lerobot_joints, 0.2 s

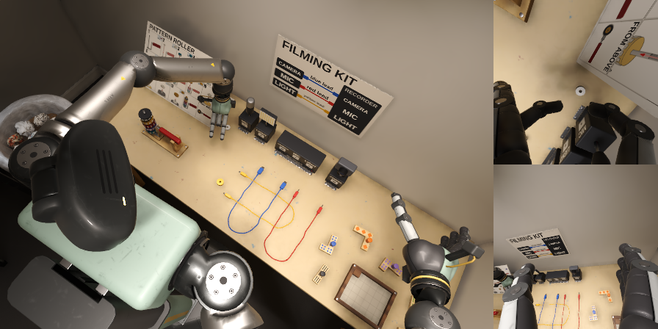R joints 87 133 -57 128 -42 20 -154, 400 -536 600, 92 9 -39, 2 -98 -20, 126, tips 0 -75 145, 23 74 147, 0 74 147, -23 74 147. L joints 86 11 -118 56 -66 12 -21, 629 144 103, -3 4 -100, 93 36 -1, 35, tips 0 27 129, 23 -99 133, 0 -25 130, -23 -102 130. Torso joints 854. Base. Camera 64 -264 1217, 36 17 -92, 52 -86 4
{"right_j1.pos": 87.4, "right_j2.pos": 132.6, "right_j3.pos": -57.2, "right_j4.pos": 128.0, "right_j5.pos": -42.0, "right_j6.pos": 20.1, "right_j7.pos": -154.0, "right_grip.pos": 100, "right_thumb_x.pos": 0.0, "right_thumb_y.pos": -75.3, "right_thumb_z.pos": 145.1, "right_index_x.pos": 23.0, "right_index_y.pos": 73.6, "right_index_z.pos": 146.7, "right_middle_x.pos": 0.0, "right_middle_y.pos": 73.6, "right_middle_z.pos": 146.7, "right_ring_x.pos": -23.0, "right_ring_y.pos": 73.6, "right_ring_z.pos": 146.7, "left_j1.pos": 85.8, "left_j2.pos": 11.0, "left_j3.pos": -118.2, "left_j4.pos": 55.9, "left_j5.pos": -65.8, "left_j6.pos": 12.0, "left_j7.pos": -20.9, "left_grip.pos": 27, "left_thumb_x.pos": 0.0, "left_thumb_y.pos": 26.8, "left_thumb_z.pos": 129.1, "left_index_x.pos": 23.0, "left_index_y.pos": -98.8, "left_index_z.pos": 132.5, "left_middle_x.pos": 0.0, "left_middle_y.pos": -25.5, "left_middle_z.pos": 130.4, "left_ring_x.pos": -23.0, "left_ring_y.pos": -101.6, "left_ring_z.pos": 130.2, "t1.pos": 854.4, "forward.pos": 0.0, "left.pos": 0.0, "turn_left.pos": 0.0}

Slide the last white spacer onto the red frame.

{"right_j1.pos": 87.4, "right_j2.pos": 132.7, "right_j3.pos": -57.3, "right_j4.pos": 128.0, "right_j5.pos": -42.0, "right_j6.pos": 20.2, "right_j7.pos": -154.1, "right_grip.pos": 100, "right_thumb_x.pos": 0.0, "right_thumb_y.pos": -75.3, "right_thumb_z.pos": 145.1, "right_index_x.pos": 23.0, "right_index_y.pos": 73.6, "right_index_z.pos": 146.8, "right_middle_x.pos": 0.0, "right_middle_y.pos": 73.6, "right_middle_z.pos": 146.8, "right_ring_x.pos": -23.0, "right_ring_y.pos": 73.6, "right_ring_z.pos": 146.8, "left_j1.pos": 79.6, "left_j2.pos": 7.0, "left_j3.pos": -118.9, "left_j4.pos": 45.8, "left_j5.pos": -61.2, "left_j6.pos": 12.6, "left_j7.pos": -21.0, "left_grip.pos": 27, "left_thumb_x.pos": 0.0, "left_thumb_y.pos": 26.7, "left_thumb_z.pos": 129.0, "left_index_x.pos": 23.0, "left_index_y.pos": -103.3, "left_index_z.pos": 128.1, "left_middle_x.pos": 0.0, "left_middle_y.pos": -25.4, "left_middle_z.pos": 130.5, "left_ring_x.pos": -23.0, "left_ring_y.pos": -103.4, "left_ring_z.pos": 129.1, "t1.pos": 854.4, "forward.pos": -0.1, "left.pos": 0.0, "turn_left.pos": 0.0}
